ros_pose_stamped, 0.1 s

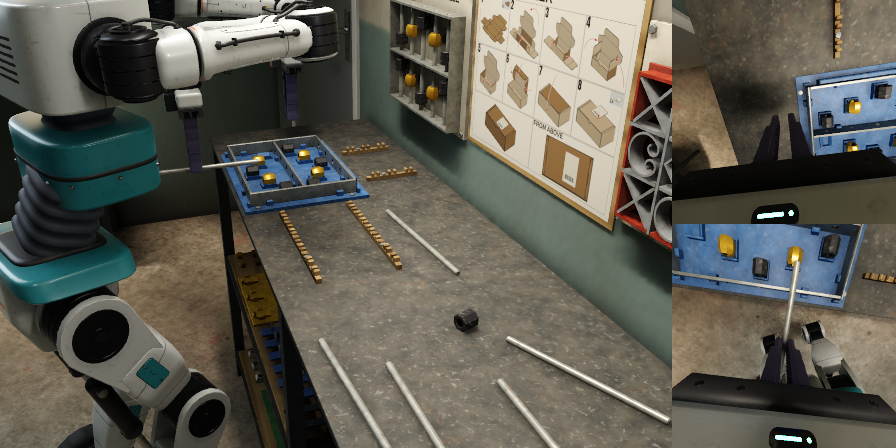R 264 10 76, 0 -1 -100, -43 -90 1, 9. L 625 147 81, -1 1 -100, -42 -91 0, 17. Base. Camera -365 -1151 552, 59 68 -43, 75 -67 -2
right_pose: {position: {x: 0.2644, y: 0.0099, z: 0.0757}, orientation: {x: 0.976, y: -0.219, z: -0.001, w: 0.004}}
right_gripper: {position: 0.0093}
left_pose: {position: {x: 0.6254, y: 0.1466, z: 0.0814}, orientation: {x: -0.977, y: 0.214, z: 0.004, w: 0.002}}
left_gripper: {position: 0.0166}
base: {forward: 0.0000, left: 0.0000, turn_left: 0.000}

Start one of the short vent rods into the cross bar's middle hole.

right_pose: {position: {x: 0.2540, y: 0.0597, z: 0.0682}, orientation: {x: 0.976, y: -0.218, z: -0.001, w: -0.001}}
right_gripper: {position: 0.0002}
left_pose: {position: {x: 0.6253, y: 0.1466, z: 0.0811}, orientation: {x: -0.977, y: 0.214, z: 0.003, w: 0.002}}
